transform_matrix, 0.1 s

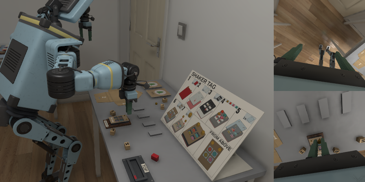R 199 -562 72, 0 -1 -100, -41 -91 1, 12. L 467 243 255, 0 0 -100, 0 -100 0, 110. Base. Camera -419 -1244 622, 63 64 -43, 72 -69 4
right matrix: 0.911 -0.413 0.003 0.199 -0.413 -0.911 -0.012 -0.562 0.008 0.010 -1.000 0.072; gripper: 0.012
left matrix: 1.000 0.002 -0.001 0.467 0.002 -1.000 0.000 0.243 -0.001 0.000 -1.000 0.255; gripper: 0.110
base: 0.000 0.000 0.000

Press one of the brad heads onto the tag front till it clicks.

right matrix: 0.911 -0.413 0.005 0.204 -0.413 -0.910 -0.013 -0.531 0.010 0.010 -1.000 0.068; gripper: 0.000
left matrix: 1.000 0.002 0.000 0.467 0.002 -1.000 0.000 0.243 0.000 0.000 -1.000 0.256
